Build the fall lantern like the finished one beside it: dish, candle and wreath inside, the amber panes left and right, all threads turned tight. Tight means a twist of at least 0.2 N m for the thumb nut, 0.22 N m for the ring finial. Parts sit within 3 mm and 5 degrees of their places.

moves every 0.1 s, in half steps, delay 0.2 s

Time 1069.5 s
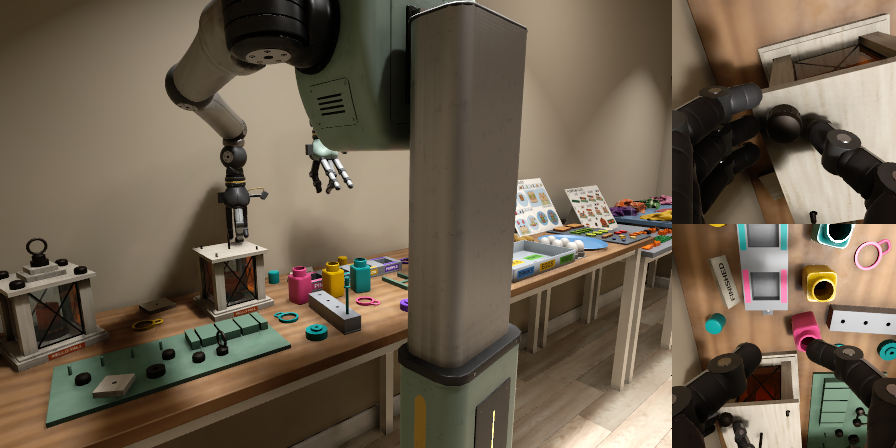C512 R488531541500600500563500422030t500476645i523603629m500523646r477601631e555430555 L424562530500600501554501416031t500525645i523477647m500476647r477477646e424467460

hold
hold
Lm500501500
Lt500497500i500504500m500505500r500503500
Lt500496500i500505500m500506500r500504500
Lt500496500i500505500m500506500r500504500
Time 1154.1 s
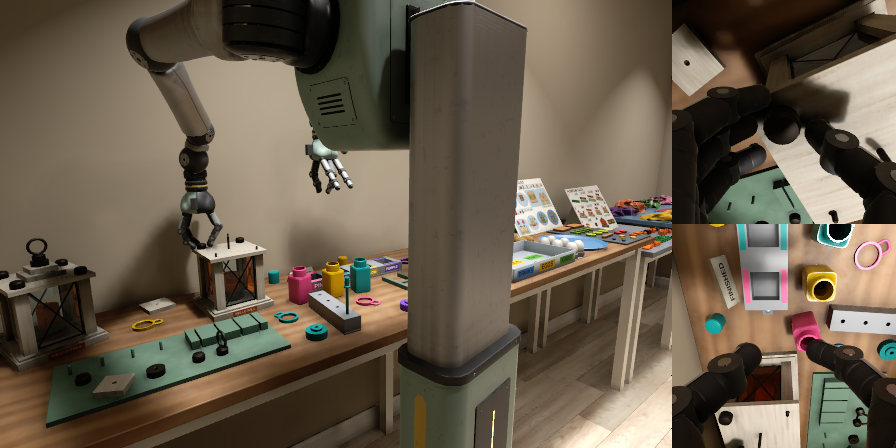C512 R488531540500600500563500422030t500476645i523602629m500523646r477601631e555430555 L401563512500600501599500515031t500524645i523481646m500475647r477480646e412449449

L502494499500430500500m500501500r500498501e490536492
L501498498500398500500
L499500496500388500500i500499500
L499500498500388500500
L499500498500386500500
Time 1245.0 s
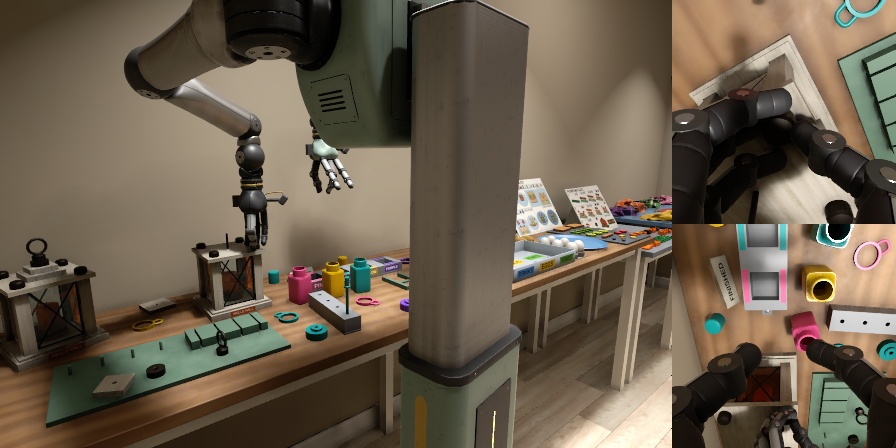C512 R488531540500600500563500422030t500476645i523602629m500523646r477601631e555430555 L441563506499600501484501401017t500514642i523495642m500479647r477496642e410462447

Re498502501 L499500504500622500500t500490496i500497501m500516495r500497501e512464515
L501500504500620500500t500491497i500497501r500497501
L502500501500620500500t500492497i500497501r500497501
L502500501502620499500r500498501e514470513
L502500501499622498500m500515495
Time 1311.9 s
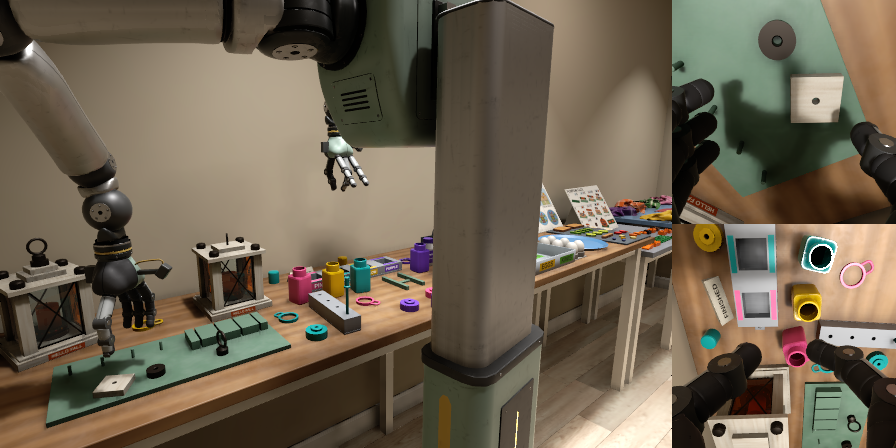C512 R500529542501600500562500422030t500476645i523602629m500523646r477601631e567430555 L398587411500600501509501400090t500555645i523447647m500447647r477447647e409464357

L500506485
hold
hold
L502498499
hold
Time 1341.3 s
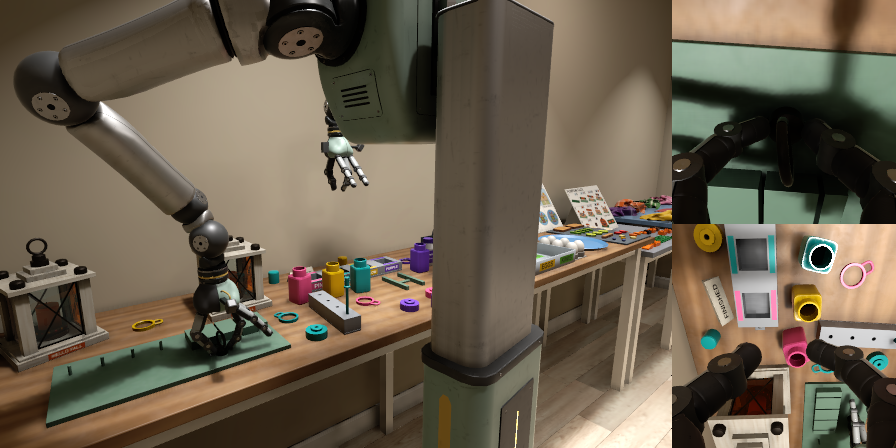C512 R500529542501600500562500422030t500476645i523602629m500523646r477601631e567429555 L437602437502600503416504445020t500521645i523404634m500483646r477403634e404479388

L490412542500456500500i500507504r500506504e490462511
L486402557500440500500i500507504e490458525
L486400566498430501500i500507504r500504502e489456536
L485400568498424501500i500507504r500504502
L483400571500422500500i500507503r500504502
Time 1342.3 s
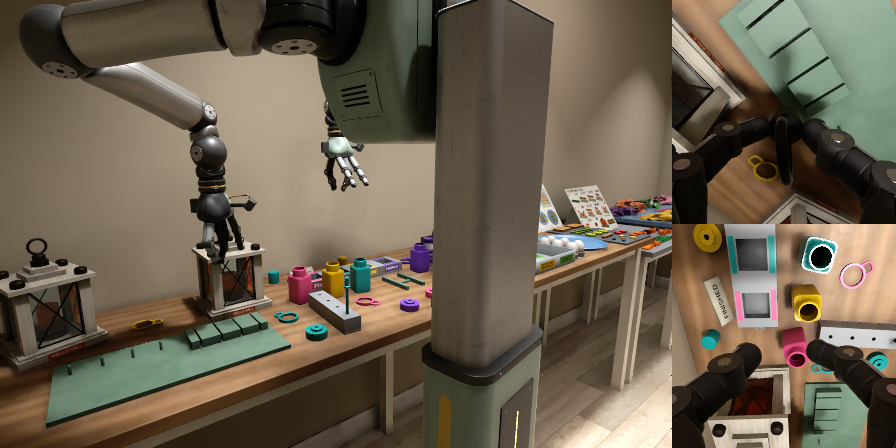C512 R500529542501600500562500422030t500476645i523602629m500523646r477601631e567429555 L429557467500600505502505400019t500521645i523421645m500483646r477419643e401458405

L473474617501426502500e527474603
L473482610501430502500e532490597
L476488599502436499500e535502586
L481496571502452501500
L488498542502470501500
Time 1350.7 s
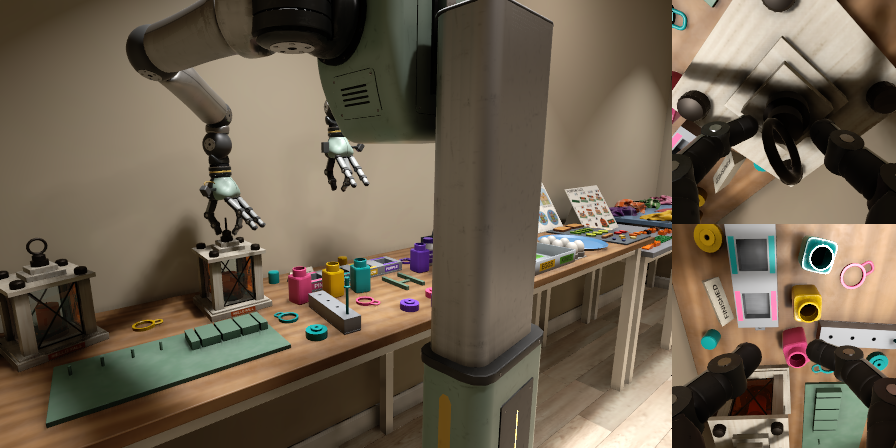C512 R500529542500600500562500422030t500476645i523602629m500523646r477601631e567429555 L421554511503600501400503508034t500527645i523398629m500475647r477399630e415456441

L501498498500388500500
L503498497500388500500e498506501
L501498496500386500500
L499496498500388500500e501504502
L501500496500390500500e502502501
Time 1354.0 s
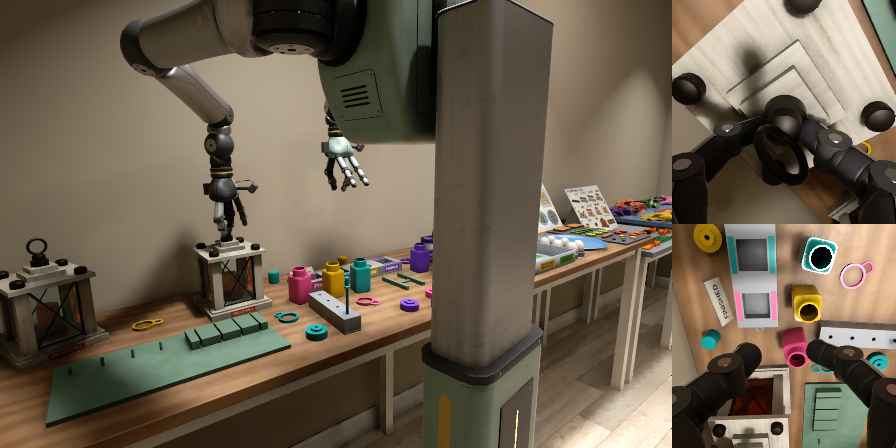C512 R500529542500600500562500422030t500476645i523602629m500523646r477601631e567429555 L421554510501600504470504405018t500519644i523414641m500483646r477411640e414451440

L500496500502620499500
L500496500500618500500
L500496500500620500500
L500496500500618500500e525470526
L500496500500616500500
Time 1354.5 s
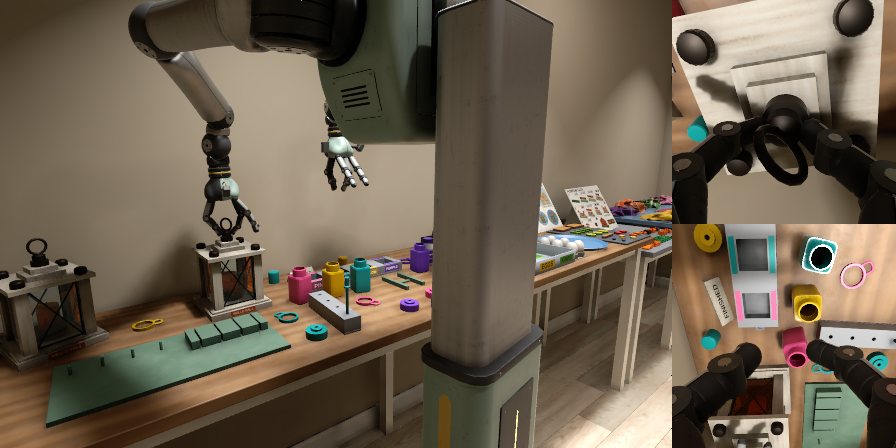C512 R500529542500600500562500422030t500476645i523602629m500523646r477601631e567429555 L421554510503600501401503484018t500518644i523422644m500483646r477413641e418443445

L502496499500614500500e517490518
L502496499502614499500e507508511
L502496499502614499500e502516506
L502496499500612500500e502516506
L504496499500614500500e502516506
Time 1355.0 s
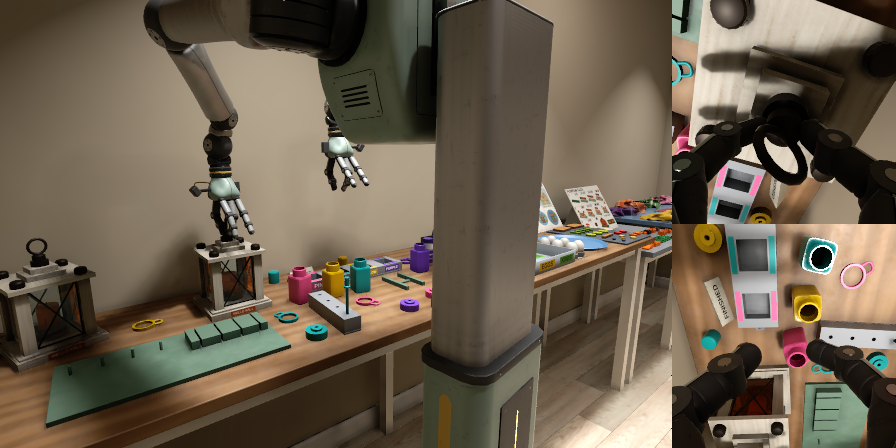C512 R500529542500600500562500422030t500476645i523602629m500523646r477601631e567429555 L420554510502600498439503580018t500518644i523422644m500483646r477413641e422440448

L504496499500618500500e501512504
L503496497502618499500e501506502
L503496497502618499500e500500500
L503496497500618500500e503500503
L503496497500620500500e500500500
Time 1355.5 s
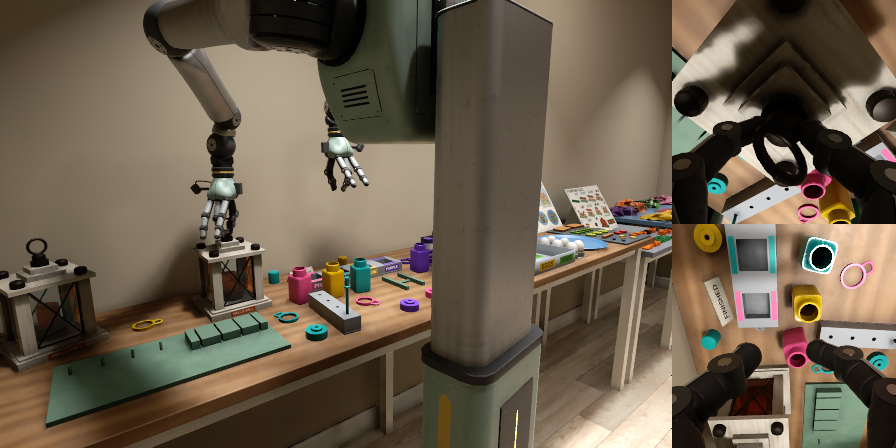C512 R500529542500600500562500422030t500476645i523602629m500523646r477601631e567429555 L421555510499600497541503591018t500518644i523422644m500483646r477413641e421442448

L503496495500620500500
L501496496502622499500
L501496496502604499500
L501494496500562500500
hold
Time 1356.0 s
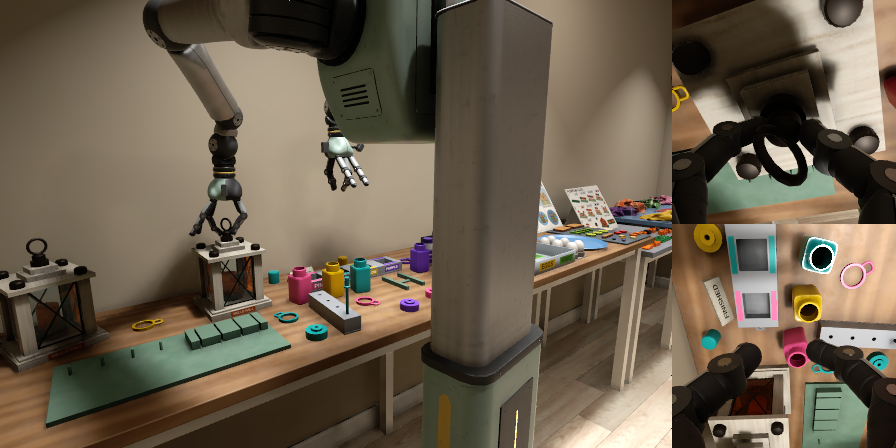C512 R500529542500600500562500422030t500476645i523602629m500523646r477601631e567429555 L421555510496600501600504504018t500518644i523422644m500483646r477413641e422437448

hold
hold
Lt500474487i500501501
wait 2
L499492496
hold
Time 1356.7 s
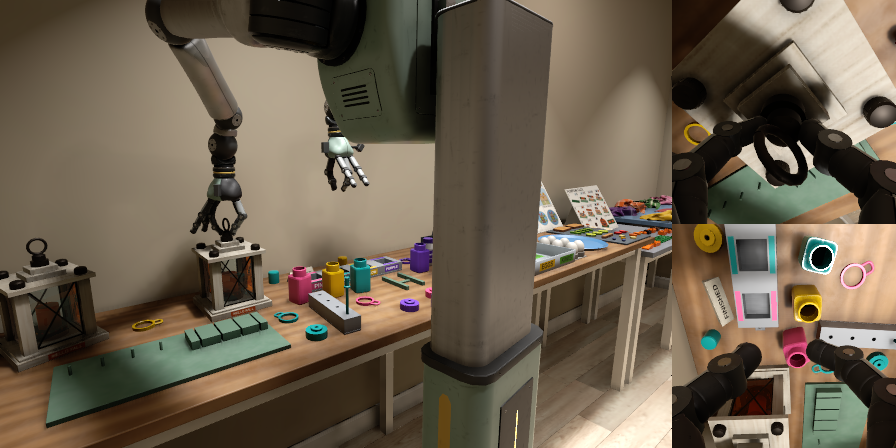C512 R500529542500600500562500422030t500476645i523602629m500523646r477601631e567429555 L421554510497600501599504487018t500518644i523422645m500483646r477413641e423436449

hold
L499492496501504502500t500476489m500538478
L499492496501508502500t500489496m500519492
L499492496502508499500t500500499m500500501
L499494496502500499500t500500499m500499500
L501496496500458500500t500500499
L501498498500414500500m500499499e484548494
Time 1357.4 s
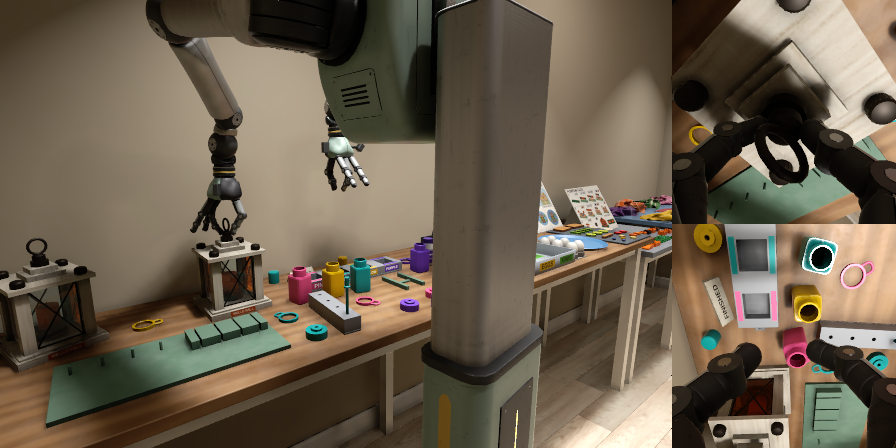C512 R500529542500600500562500422030t500476645i523602629m500523646r477601631e567429555 L421554510496600502598504483021t500521644i523423645m500482647r477413641e423436448

L501500498500392500500t500501500m500498500
L499502496500388500500t500505501i500495498m500494500r500497498
L499500498500388500500t500507501i500486492m500494500r500492494
L501498496500386500500t500507501i500483490r500489491
L503498495500386500500t500504501i500483489m500498500r500489491
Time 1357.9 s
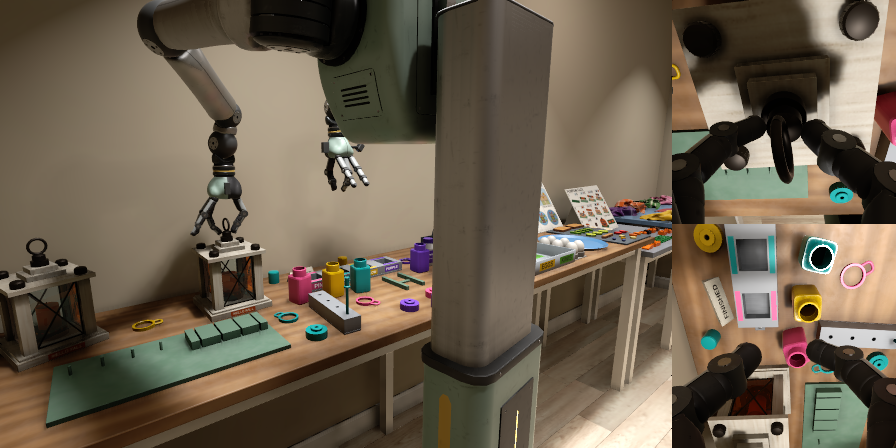C512 R500529542500600500562500422030t500476645i523602629m500523646r477601631e567429555 L420554510497600499579503561027t500522644i523420645m500478647r477412640e419446446

L503498497500388500500t500501500i500488491r500491493e498526501
L499498498500388500500i500491493
L499498498500388500500r500497498
L501500498500388500500e498522499
L501500498500388500500i500499499e499504502
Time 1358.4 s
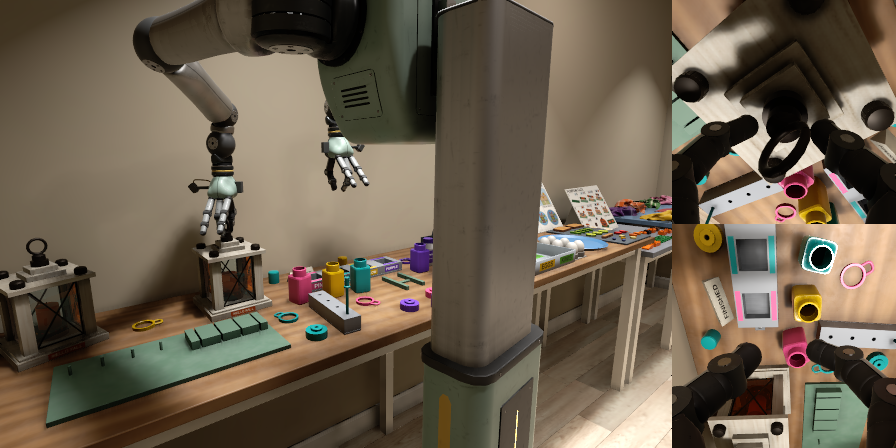C512 R500529542500600500562500422030t500476645i523602629m500523646r477601631e567429555 L420553510500600497486503599034t500527645i523400631m500475647r477398630e417453444

L501498496500390500500
L501498496500388500500r500499499e495506497
L501498496500388500500
L499496498500388500500e497504497
L501500496500388500500
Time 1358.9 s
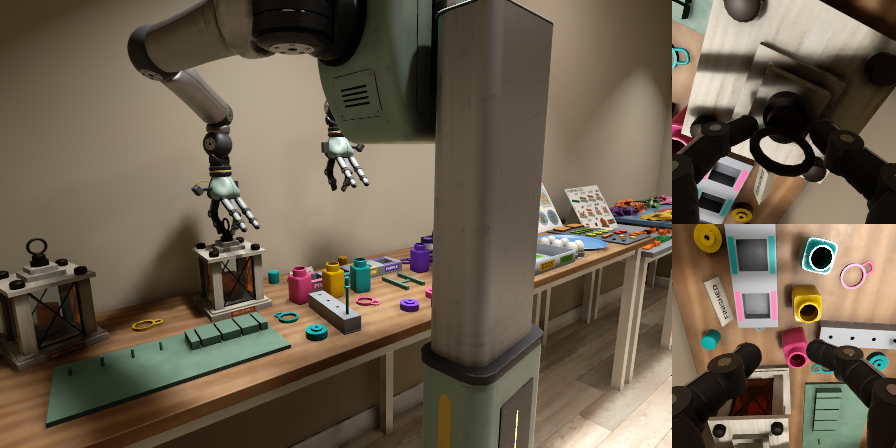C512 R500529542500600500562500422030t500476645i523602629m500523646r477601631e567429555 L420554510503600499408503538034t500527645i523398629m500475647r477398630e415455442

L501498498500388500500e497510495
L501498496500386500500e497504497
L501498498500388500500
L503498497500390500500e500504500
L501498498500388500500
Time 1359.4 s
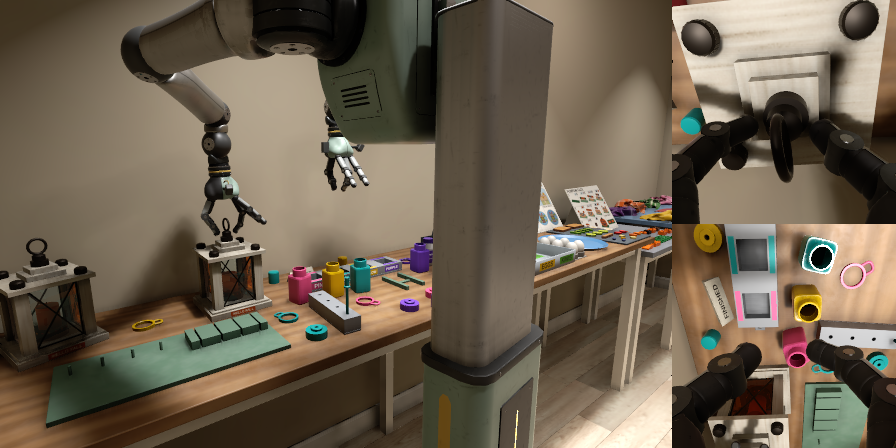C512 R500529542500600500562500422030t500476645i523602629m500523646r477601631e567429555 L420553510502600503421503438034t500527645i523398629m500475647r477399630e413457439

L501498498500388500500e502500501
L501500496500394500500
L501496498500436500500
L501498498500476500500
Le505494505
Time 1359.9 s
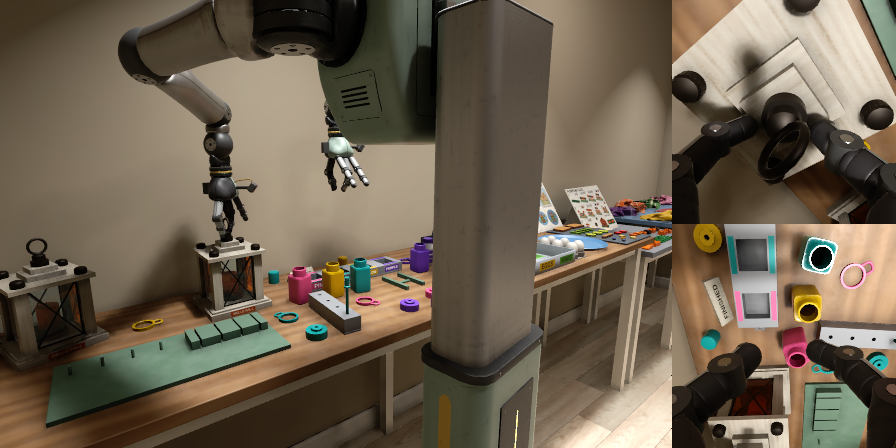C512 R500529542500600500562500422030t500476645i523602629m500523646r477601631e567429555 L420554510499600504507504400034t500527644i523398629m500475647r477399630e413458438

hold
hold
hold
hold
L501500498
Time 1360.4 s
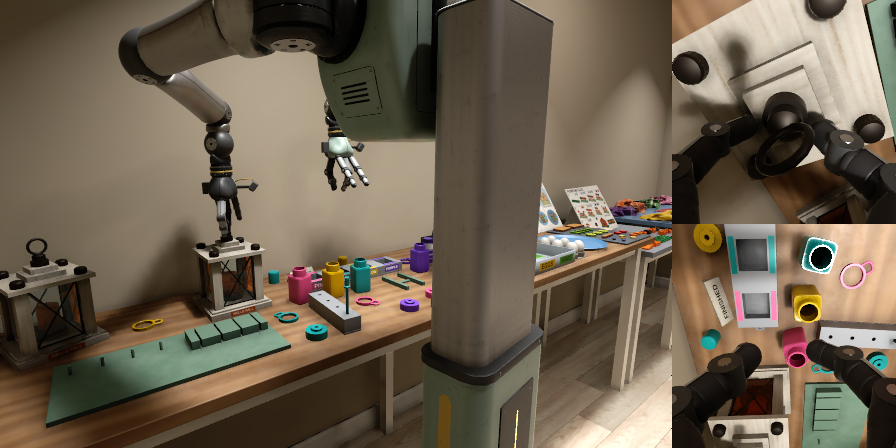C512 R500529542500600500562500422030t500476645i523602629m500523646r477601631e567428555 L421554510499600504512504401034t500527644i523398629m500475647r477399630e413457439

hold
L502500499
hold
hold
hold
Lt500497500m500504500
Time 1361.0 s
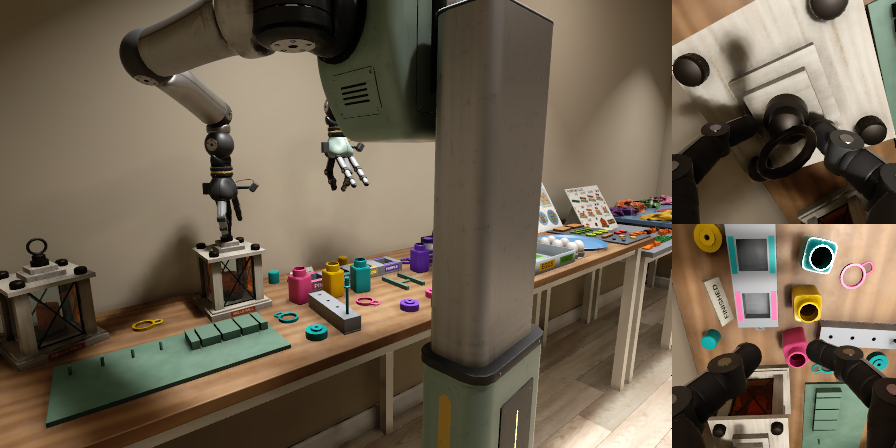C512 R500529542500600500562500422030t500476645i523602629m500523646r477601631e567428555 L421554511499600504512504401034t500527644i523398629m500475647r477399630e414457439

Lt500494500m500507500
Lt500491500
Lt500496500m500505500
Lt500501500m500505500
Lt500495498i500501501m500510497r500499499
Lt500482493i500505504m500527487r500502501
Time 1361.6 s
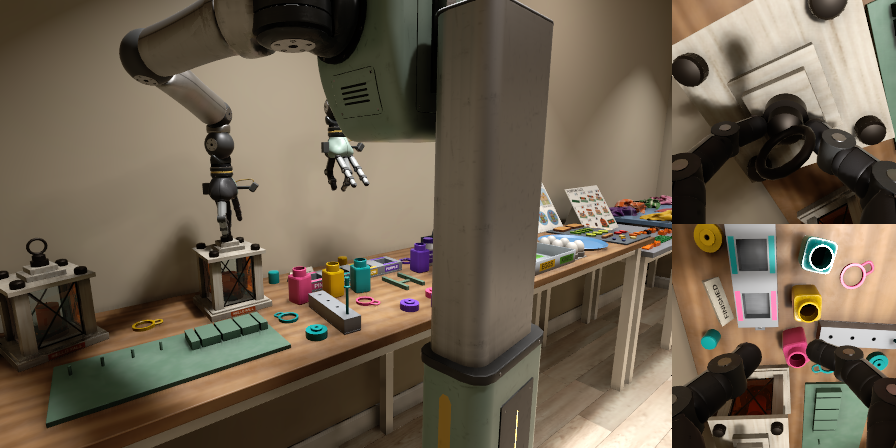C512 R500529542500600500562500422030t500476645i523602629m500523646r477601631e567428555 L421554510499600504512504401023t500522645i523398629m500482647r477399630e413457439

Lt500470485i500506505m500540474r500505504
L501500496502526499500t500469484i500506505m500541472r500507505
L500500494502568499500t500469484i500506505m500541473r500506504
L500502494500600500500t500470485i500506505m500537477r500504503
L501508496498610501500t500479490i500507505m500532481
L501508496498612501500t500481491i500506504e511478520
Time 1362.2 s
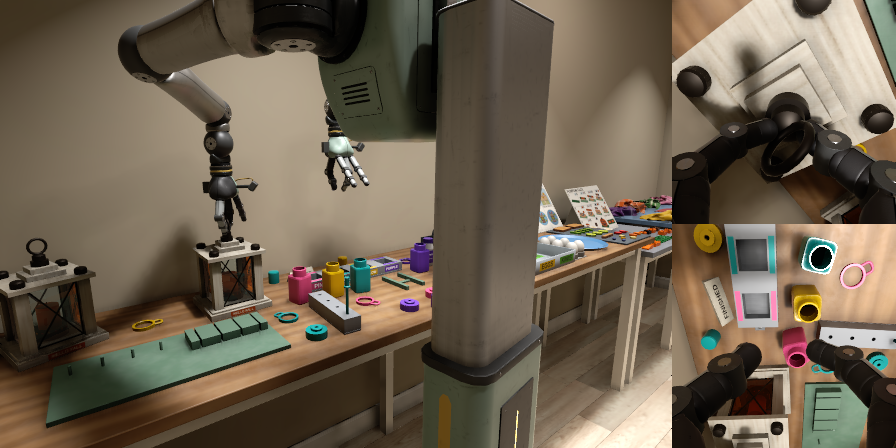C512 R500529542500600500562500422030t500476645i523602629m500523646r477601631e567428555 L421553510500600505480505402010t500515642i523405635m500487644r477411640e413455439

L499508496500614500500t500484493i500503502m500529485r500498498e513474519
L499508496500612500500t500487496i500502501m500524489r500498498e513476519
L499508496500614500500t500491497m500518492r500497498e516476523
L499508498501614502500t500495499i500500499m500512496r500494496e522474527
L499508498501612502500t500499500i500499499m500506498r500493495e519488524
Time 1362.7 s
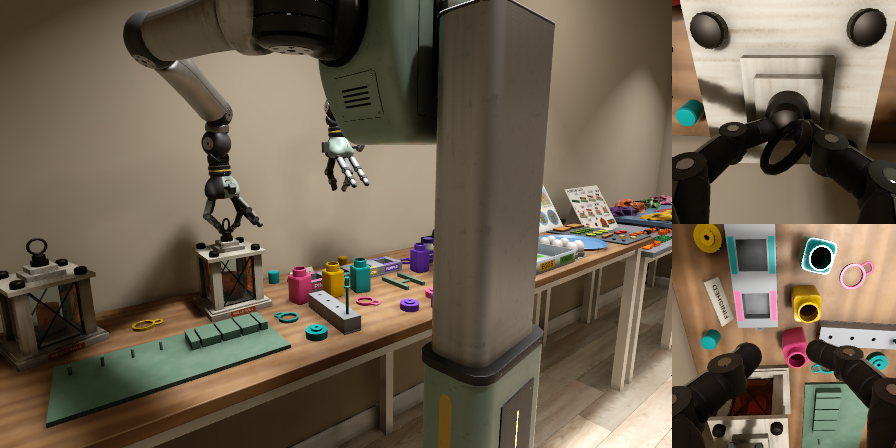C512 R500529542500600500562500422030t500476645i523602629m500523646r477601631e567429555 L421553510503600502406504467010t500515642i523411640m500487645r477413641e416447442

L499508498500612500500t500501501i500496498m500503499r500493495e516498521
L499508498498612501500i500495497r500495496e513508519
L499508498501612502500i500496497r500495496e513508517
L501508498500610500500i500494495e510506514
L501508498500612500500m500505499e510508514
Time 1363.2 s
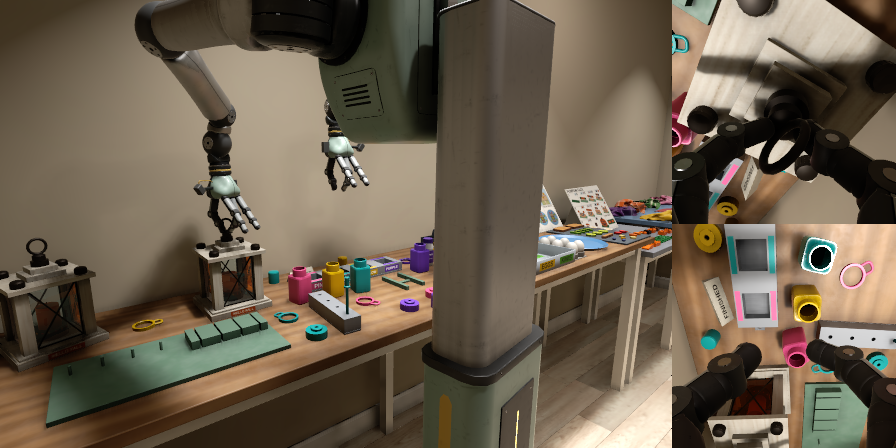C512 R500529542500600500562500422030t500476645i523602629m500523646r477601631e567429555 L421553510502600498424503565012t500515643i523407637m500486645r477405636e419444446

L501508498500614500500t500501501r500497497e507512511
L501508498500614500500e503506505
L501508498500612500500e506506509
L501508498500612500500e503506505
L501508498500612500500e501506502
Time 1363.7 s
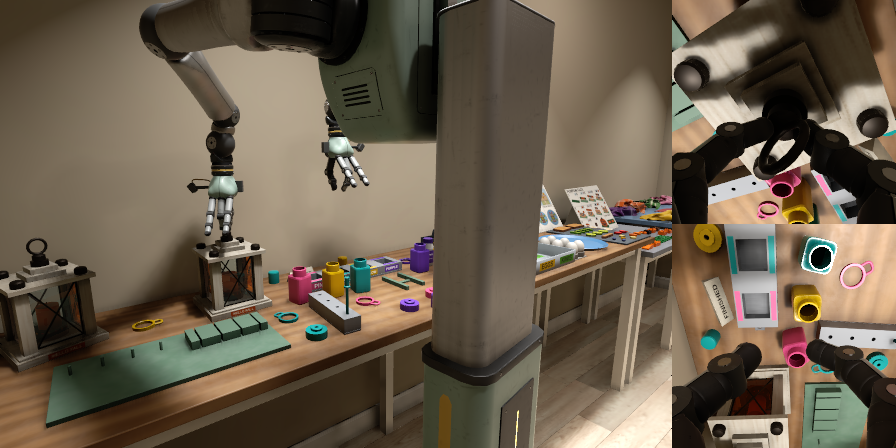C512 R500529542500600500562500422030t500476645i523602629m500523646r477601631e567429555 L421553510499600497516503599012t500515643i523405636m500485645r477406636e420444447

L501508498500612500500e500502500
L501508498500612500500e501508502
L501508498500612500500
L501508498500612500500
L501508498500590500500
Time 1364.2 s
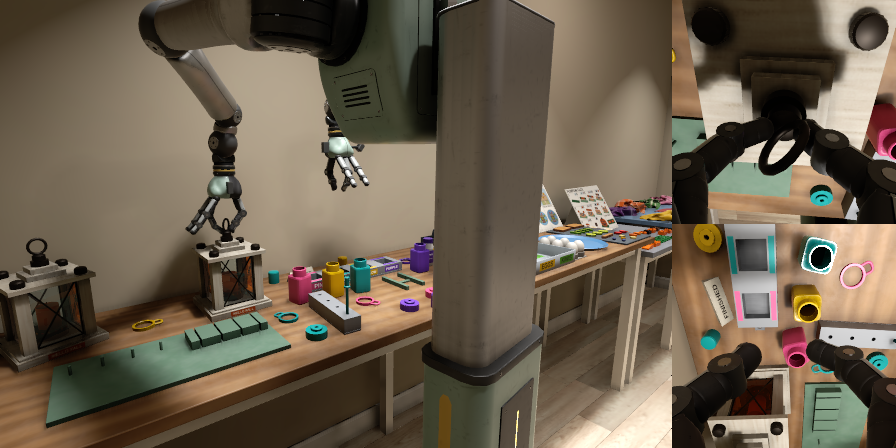C512 R500529542500600500562500422030t500476645i523602629m500523646r477601631e567429555 L421553510496600499593504538012t500515643i523405636m500486645r477406637e420443446

L501508498500546500500
hold
hold
L501508498500504500500i500497498m500503499r500496497
L501508498500506500500i500499499m500501500r500498499
